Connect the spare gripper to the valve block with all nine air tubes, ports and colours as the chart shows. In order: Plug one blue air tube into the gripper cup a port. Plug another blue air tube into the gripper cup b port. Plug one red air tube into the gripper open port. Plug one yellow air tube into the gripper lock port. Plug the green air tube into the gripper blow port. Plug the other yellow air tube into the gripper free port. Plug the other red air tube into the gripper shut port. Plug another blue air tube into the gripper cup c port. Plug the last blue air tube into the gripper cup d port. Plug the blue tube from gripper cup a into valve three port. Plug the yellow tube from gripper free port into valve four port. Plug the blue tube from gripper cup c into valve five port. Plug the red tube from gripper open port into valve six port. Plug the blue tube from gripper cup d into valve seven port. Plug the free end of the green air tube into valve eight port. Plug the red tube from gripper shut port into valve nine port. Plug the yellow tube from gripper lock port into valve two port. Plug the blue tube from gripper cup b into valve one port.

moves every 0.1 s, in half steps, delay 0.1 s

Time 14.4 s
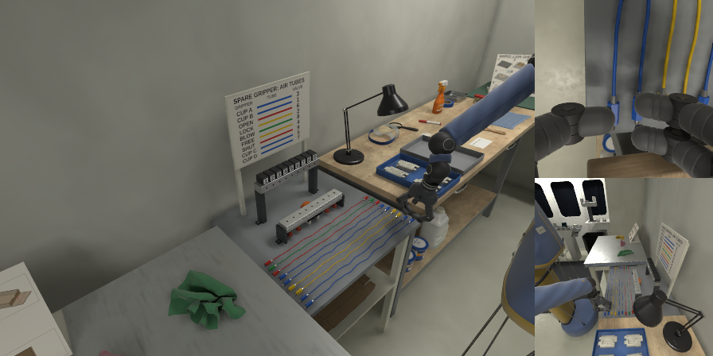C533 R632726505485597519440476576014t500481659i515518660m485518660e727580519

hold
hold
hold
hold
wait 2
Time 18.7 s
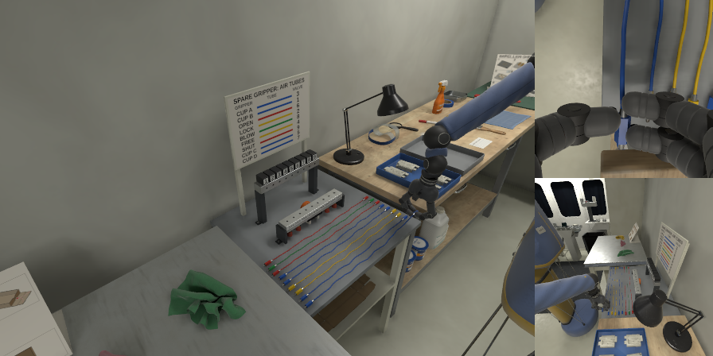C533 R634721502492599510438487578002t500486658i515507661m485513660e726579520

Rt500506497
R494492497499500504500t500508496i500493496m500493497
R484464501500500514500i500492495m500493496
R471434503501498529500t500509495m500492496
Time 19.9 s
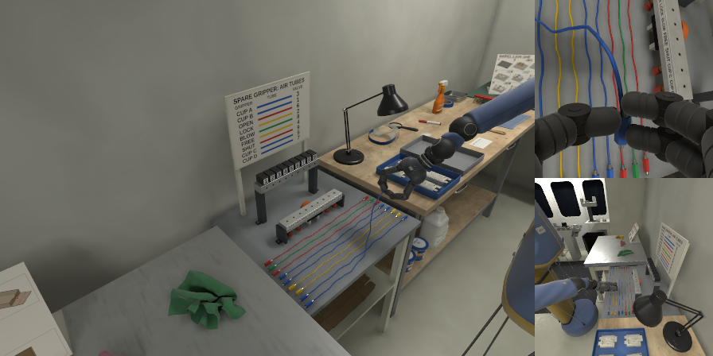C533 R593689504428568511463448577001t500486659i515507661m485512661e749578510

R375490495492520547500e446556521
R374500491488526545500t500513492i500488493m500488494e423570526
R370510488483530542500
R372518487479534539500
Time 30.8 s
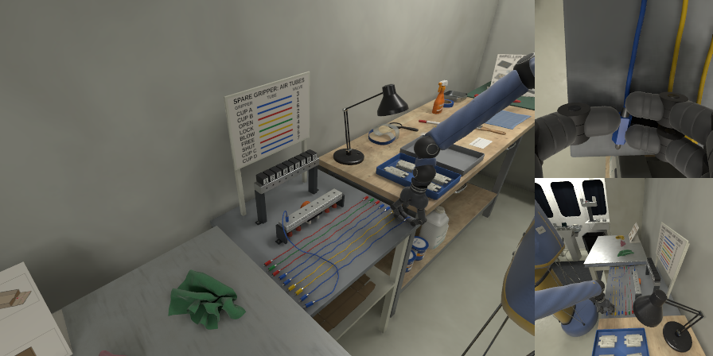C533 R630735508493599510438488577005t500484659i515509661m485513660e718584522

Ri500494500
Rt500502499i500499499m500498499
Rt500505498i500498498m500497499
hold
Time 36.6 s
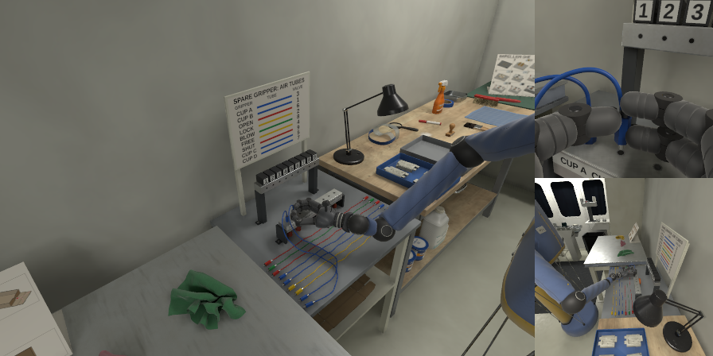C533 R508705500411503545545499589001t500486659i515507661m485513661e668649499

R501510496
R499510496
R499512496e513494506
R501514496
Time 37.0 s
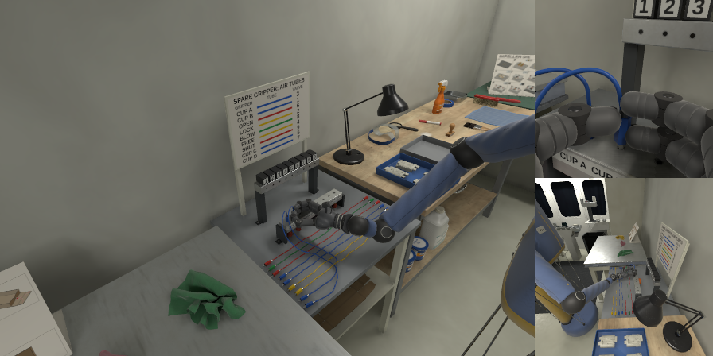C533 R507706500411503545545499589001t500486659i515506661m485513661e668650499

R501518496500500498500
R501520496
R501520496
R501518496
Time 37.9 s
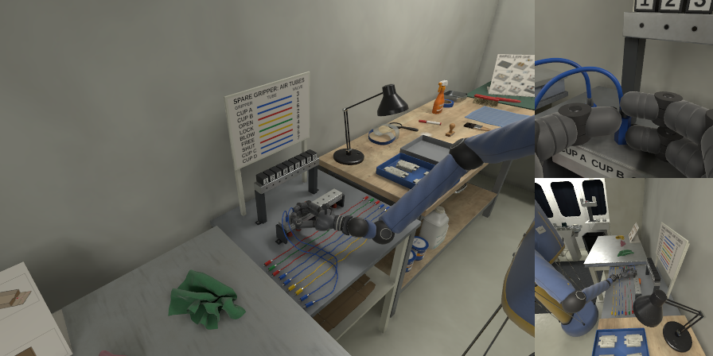C533 R507708500411503545545499589001t500486659i515507661m485513661e667650498

R501500492t500496500i500509499m500503499
R514498486t500495500i500511499m500505499
R532496481t500494501i500510500m500505500e540486513
R553488485501498492500t500497500i500505501m500503500e562468529
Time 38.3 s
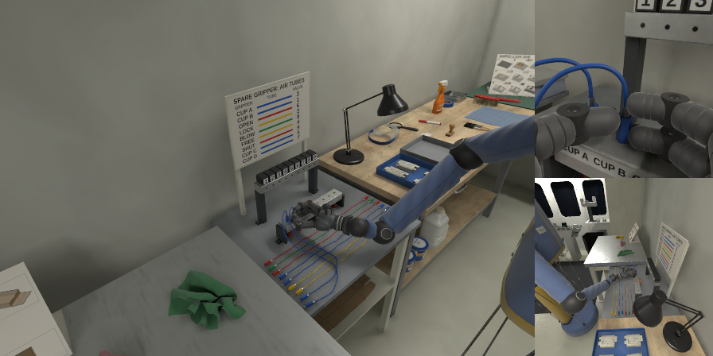C533 R510708498411504545545499589011t500483658i515515659m485516660e670650499

R570482495503496484500m500501500e586444543
R582476510504490474500e606414558
R585470522504486466500i500499500e619384567
R588466529504484462500e627366564
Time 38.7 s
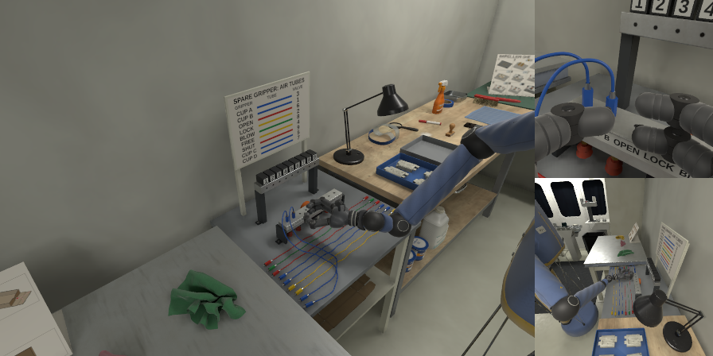C533 R525704498410516541540490591015t500481658i515518660m485518660e687635509

R592464530505480460500e629354554
R596464532505476458500e631348542
R598462535503472458500e631348528
R600466535501470458500e625352515
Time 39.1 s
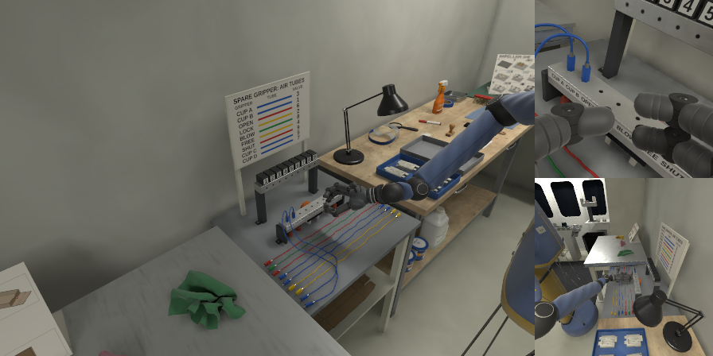C533 R546697505413540529522477595015t500481658i515517660m485518660e710606519

R597474541501470456500e607368504
R590486545500470453500e584388498
R579498552498470449500
R568508554497470447500
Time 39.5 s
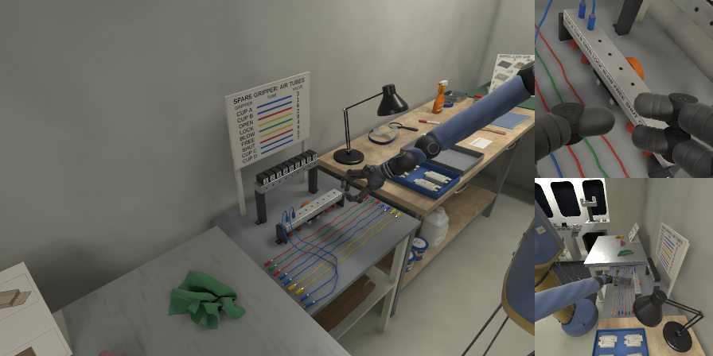C533 R568694515428568511489473596015t500481658i515517660m485518660e724583520

R557520558497472447500
R551528559497474447500e454452519
R545534560495476444500e425460524
R540538562493476444500e400468526
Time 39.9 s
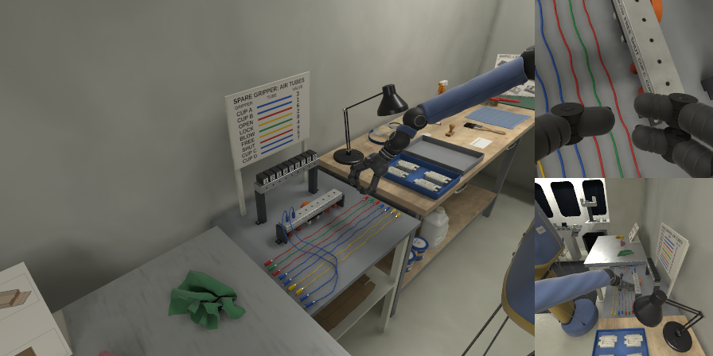C533 R580700526452588499465482592015t500481658i515517660m485518660e713573524

R536542561493476446500e387476524
R538542561493476446500e371482519
R538542561491476448500e364500512
R535546557488476451500e364530503
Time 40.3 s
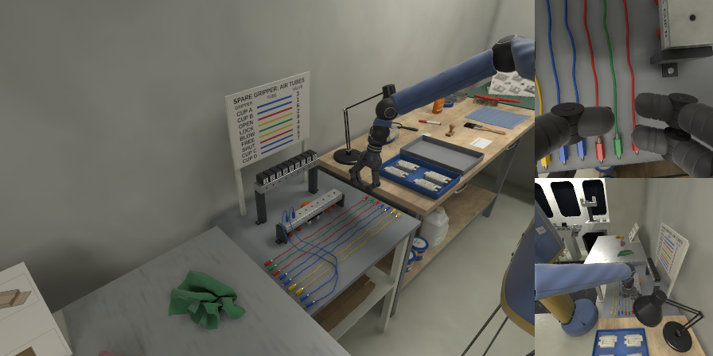C533 R590710540488599488446504584015t500481658i515517660m485518660e685570528

R527560543491482460500e377550496
R518566527495488471500e402554490
R510558514499494484500e441546490
R504544501
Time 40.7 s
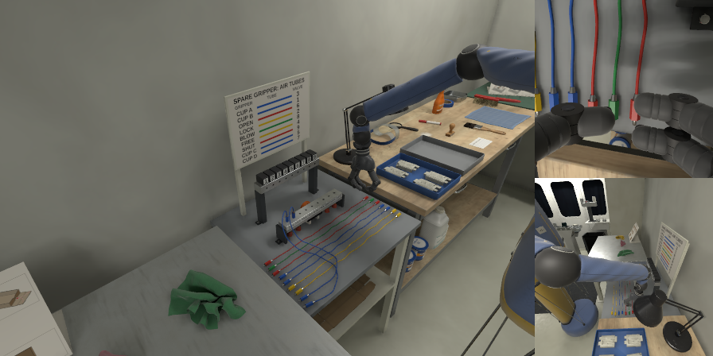C533 R596723548514597481440524576015t500481658i515517660m485518660e664579527

R500520498
R501506496
hold
hold
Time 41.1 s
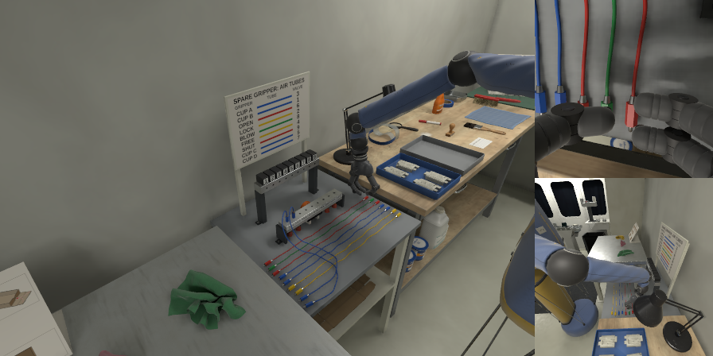C533 R596727549515597481440524576015t500481658i515517660m485518660e662580527

R496518499
R498534502
R498534500
R500524498
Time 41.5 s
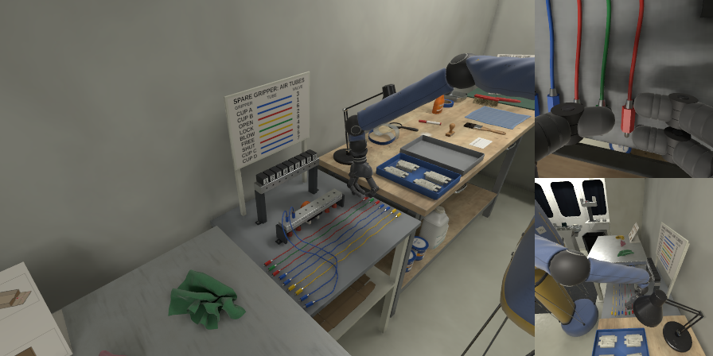C533 R595731549516597481440525576015t500481658i515517660m485518660e660584526

R501518496
R498514498
R498508498
hold
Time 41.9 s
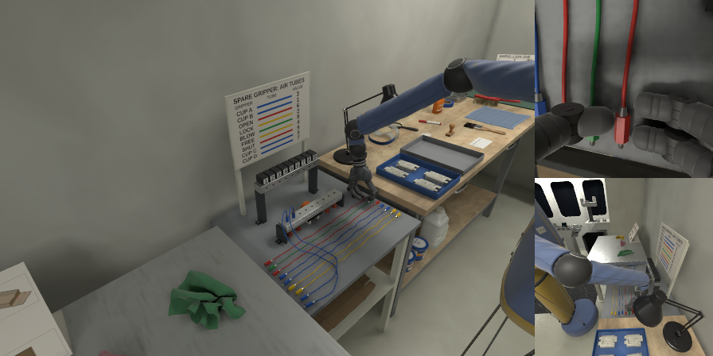C533 R595735549515597481440524576014t500481658i515516660m485517660e660586525

Ri500502501
hold
Rt500504501i500497501m500497501
Rt500505500i500496500m500496500
R501504494t500505500m500496500
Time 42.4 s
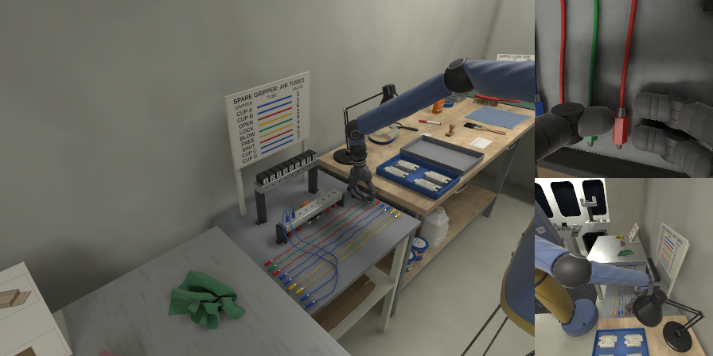C533 R595735550515597482440523576011t500483659i515515660m485516660e660586525

Rt500499500i500495500m500495500
Ri500496500m500500501
Ri500496500m500501500
Rt500500499i500501500m500499500
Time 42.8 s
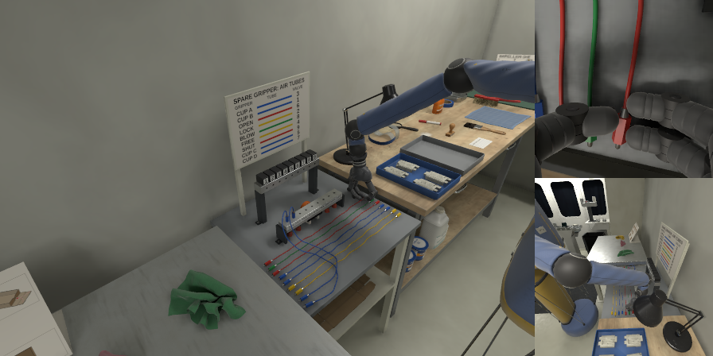C533 R595735550515597482440523576006t500483659i515510660m485513660e660586525

Rt500503498i500500499m500498499
Rt500505498i500499499m500496499
Ri500498499
R501502496t500505498
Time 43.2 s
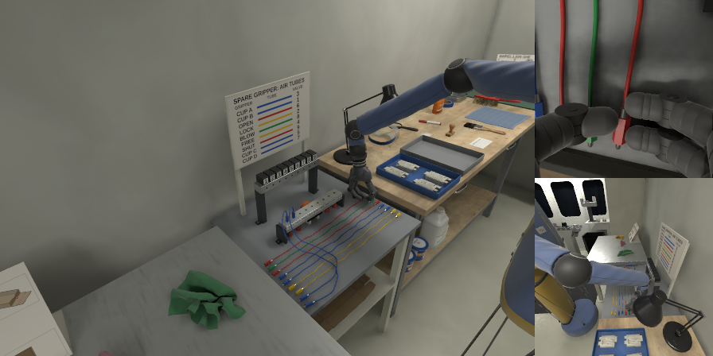C533 R595735549515597482440523576005t500484658i515510659m485512660e660586525

R501492496i500497499m500495498
R501480494t500506497
R497464493t500506497i500497499m500494498e513482504
R495452493i500497499m500494497
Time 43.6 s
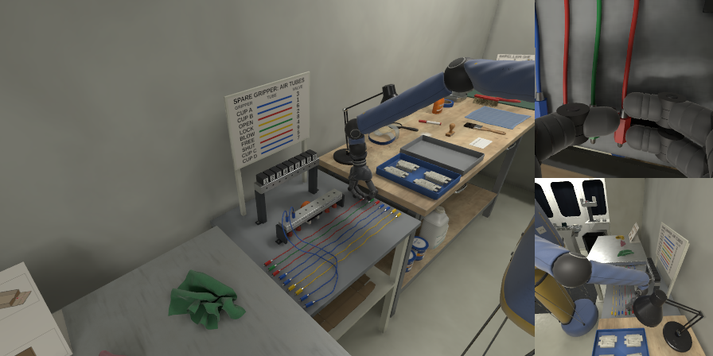C533 R595732549515597482440524576003t500485658i515509659m485513660e661583526

R493448493
R495456491t500506497m500493497
R495472495i500496498
R499492496
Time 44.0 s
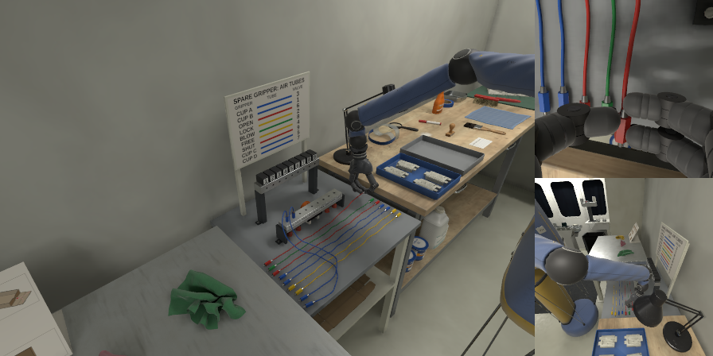C533 R594722548515597482440524576003t500485658i515509659m485513661e663578527

hold
hold
R495512503500498498500
R492524511503494496500
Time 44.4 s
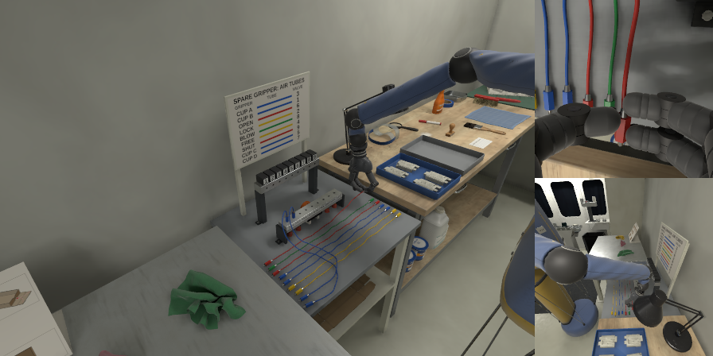C533 R594722549515597481440524576003t500486659i515508659m485513661e661578527

R489536514503492496500
R489540518505494495500
R492536513505496497500
R497528506502496498500e485522493
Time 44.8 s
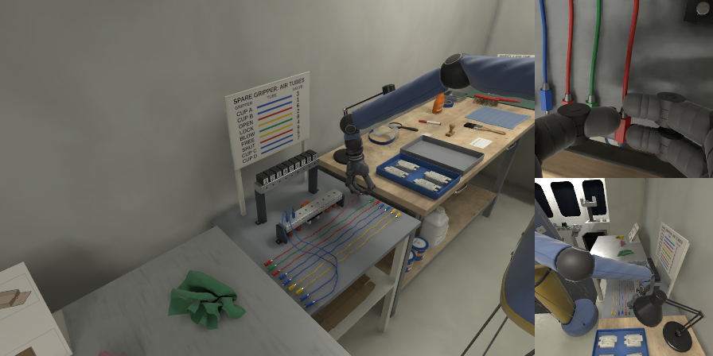C533 R592730553520597484437525574003t500486659i515508659m485513661e653584525

R500522498
R498514498502500500500
R501508496
hold
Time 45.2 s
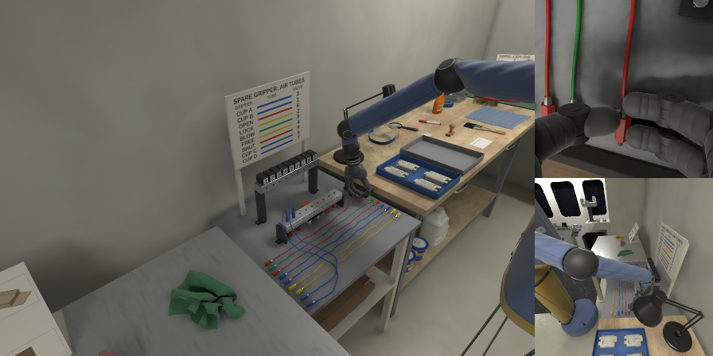C533 R592734553520597485436525573003t500486658i515508659m485513661e651585524

hold
hold
Rt500504498i500499499m500496497
Rt500499499i500505500m500501498
Rt500496500i500509500m500504499
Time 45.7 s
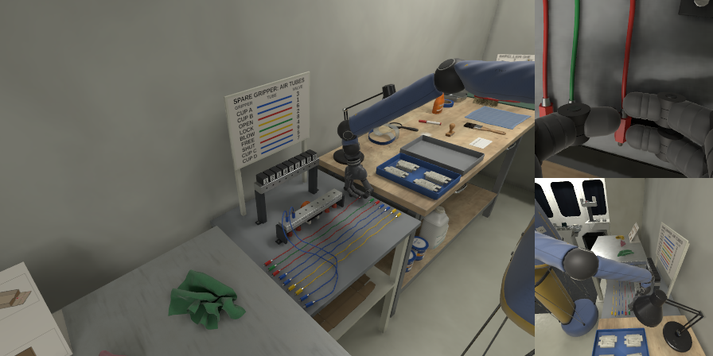C533 R592734553520597485436525573003t500486658i515509660m485513661e651585524

Rt500495500m500505499
hold
Rm500502500
hold
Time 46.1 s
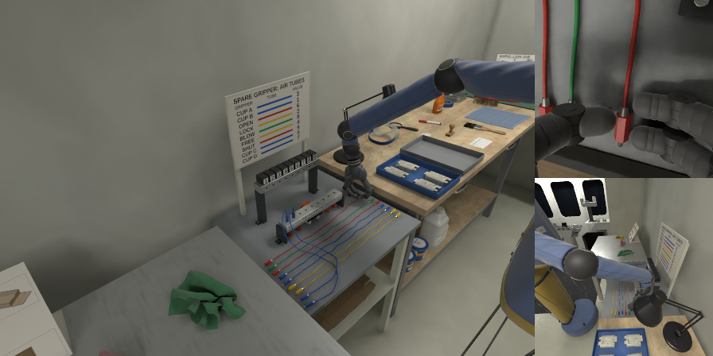C533 R592734553520597485436524573014t500481658i515517660m485518660e651585524

hold
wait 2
R501494496505502505500
R503484496510502512500
R505472495513504518500
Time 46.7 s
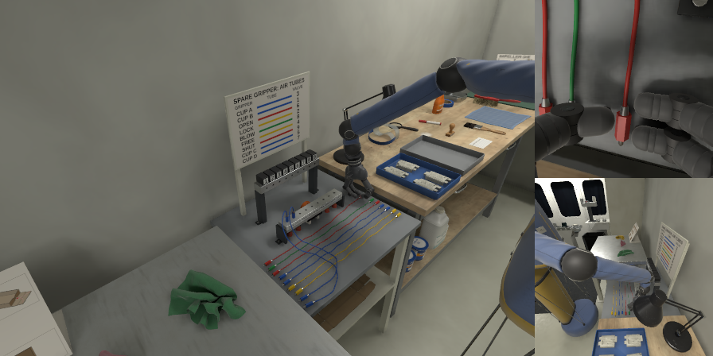C533 R592733554516598489436519574015t500481658i515518660m485518660e657583525

R503468494517506521500
R501472496517506521500
R497478495511504516500
R497488495507502509500
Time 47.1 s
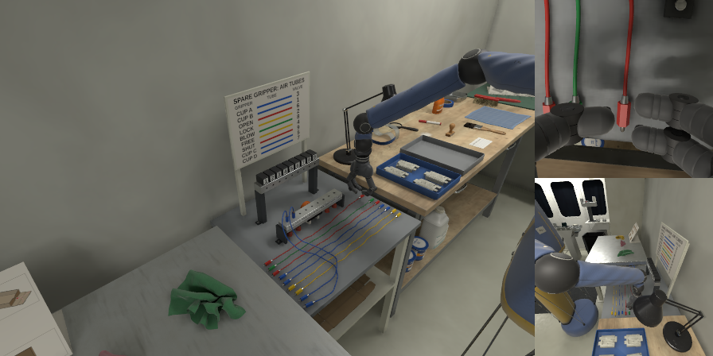C533 R592727553502600499437502578015t500481658i515518660m485518660e674579528

hold
hold
R500500498
hold
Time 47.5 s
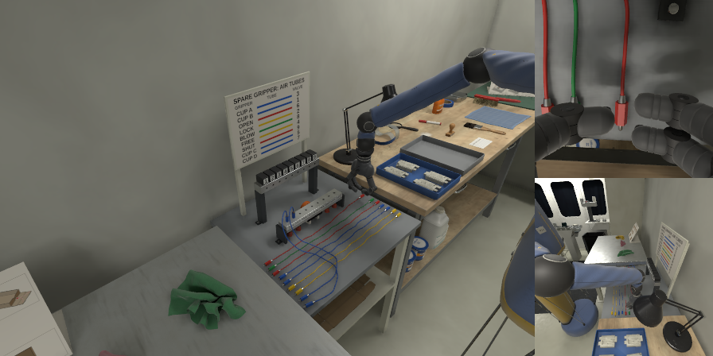C533 R591726554500600500437500578015t500481658i515518660m485518660e676579528

hold
R501518496e504512499
R500534498
R500534498
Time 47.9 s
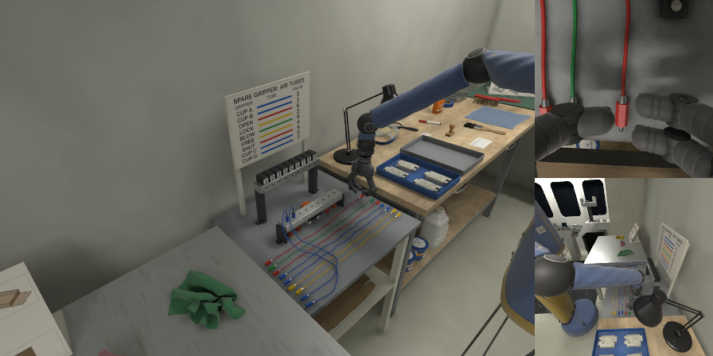C533 R592730554500600500437500578015t500481658i515518660m485518660e674580528

R501526496
R503520496
R501514496
R498506498
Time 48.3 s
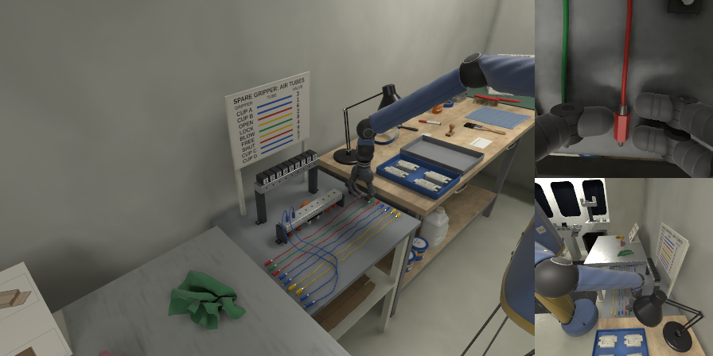C533 R592735554500600500437500578015t500481658i515518660m485518660e673583527

R498502498
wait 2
R501500496t500506500i500496500m500496500
hold
Ri500496500m500495500
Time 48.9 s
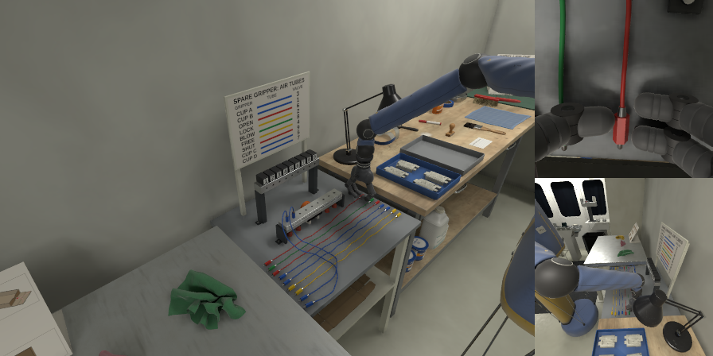C533 R592735554500600500437500578010t500483658i515516660m485516660e673583527

Rt500503500i500495500m500495500
Rt500498500m500500501
Ri500495500m500501500
Ri500495500
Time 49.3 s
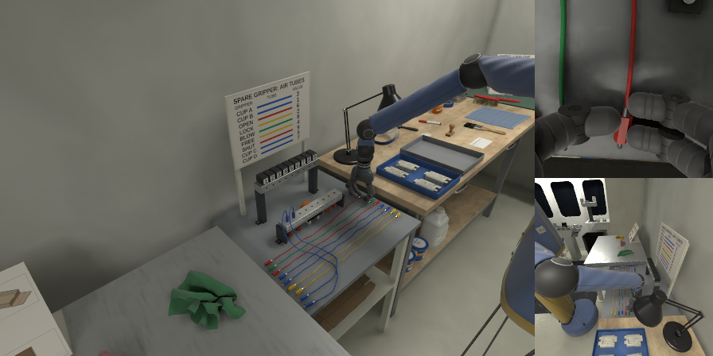C533 R592735554500600500437500578005t500485659i515511660m485513660e673583527

Rt500502499i500500499m500498499
Rt500505498i500499498m500496498
Rt500507497i500498497m500494497
R499494496m500495498
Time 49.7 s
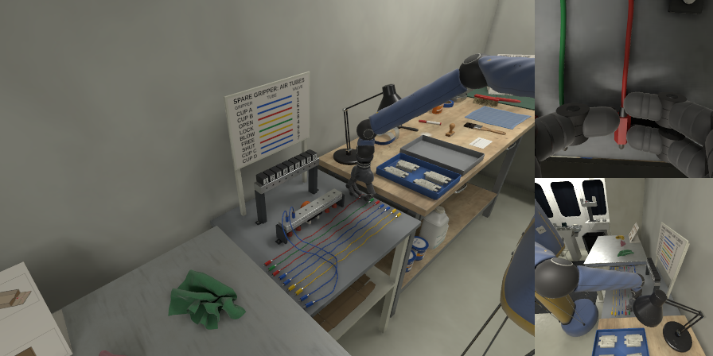C533 R592735554500600500437500578004t500486658i515510659m485513660e673583527

R499484496m500494498
R499470496
R497458495i500496498
R495450493t500506497e515476505
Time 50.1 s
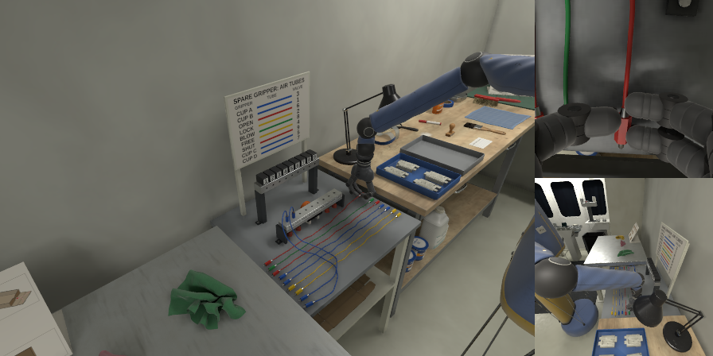C533 R592730554500600501438499578003t500486658i515510659m485513660e676580528

R491450490
R493462493
R499484496
hold
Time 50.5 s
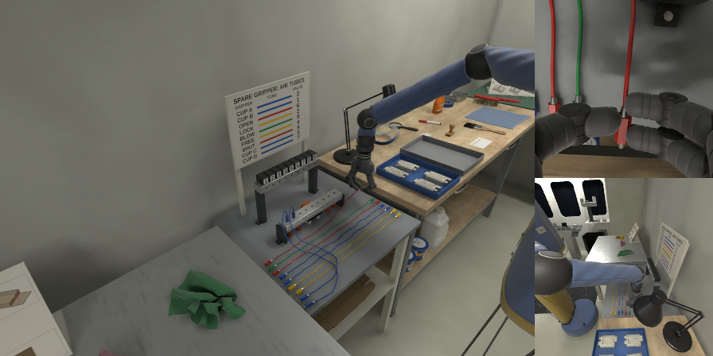C533 R591721553500600501437499578003t500486658i515510660m485513660e677575528

hold
hold
R495476493500500512500t500509495i500493497m500491496
R490450488503500529500t500513493i500491495m500489494
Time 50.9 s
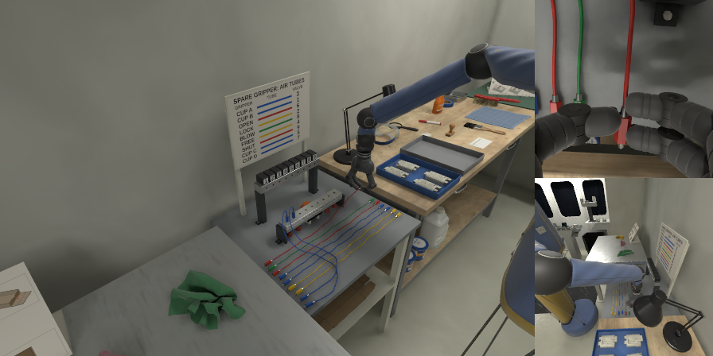C533 R590721553499600500437499578003t500486658i515510660m485513660e680575528

R488432486505500541500t500513492i500490494m500488494
R485424481504500547500t500513492e657492482
R473424477505500554500t500513492e655500473
R462428473505500556500
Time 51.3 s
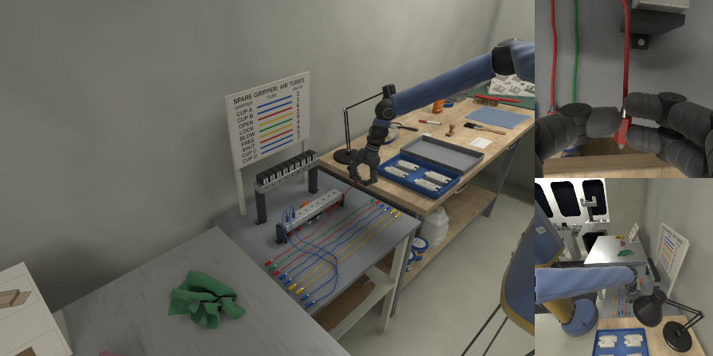C533 R587706550469595504441478578002t500487659i515509660m485513660e708572526

R453436468505500556500
R446446460507502558500
R437454455505506558500
R429464450501512555500e553546476
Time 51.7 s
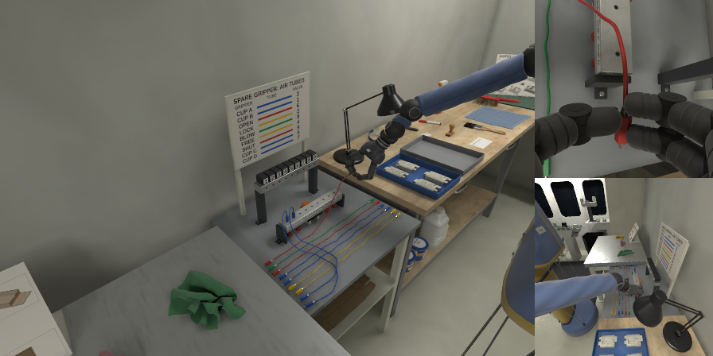C533 R575692543435576508456454577002t500487659i515509660m485513660e726578520

R426480445497522552500e525554484
R424492443492528549500e502570488
R426502443484532546500e485576491
R430510446481534543500
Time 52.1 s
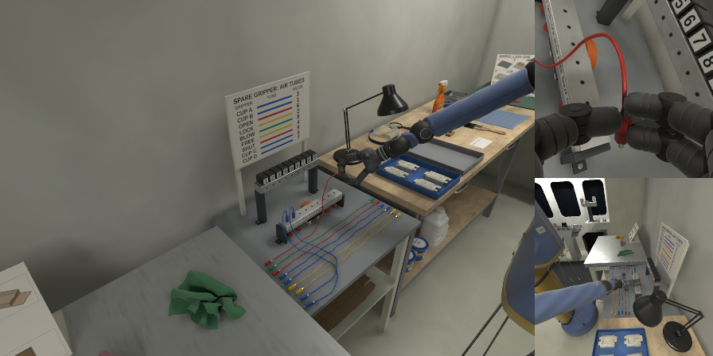C533 R559687532416550519487447584002t500487659i515509660m485513660e723591519

R430516446479532541500
R432520444477530541500e452604484
R434522446477530543500e445608479
R434524448477528543500e438614471
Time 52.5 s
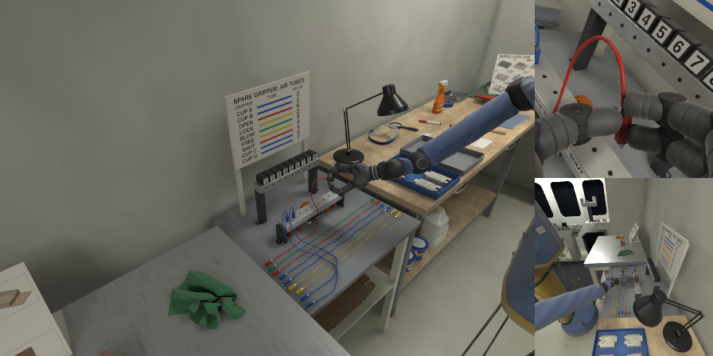C533 R544690522410530532520464591002t500487659i515509660m485513660e709612517

R430528446475524542500e433618462
R428530445477520541500e431618454
R429532452485516532500e433600454
R434534458490510523500e442578460
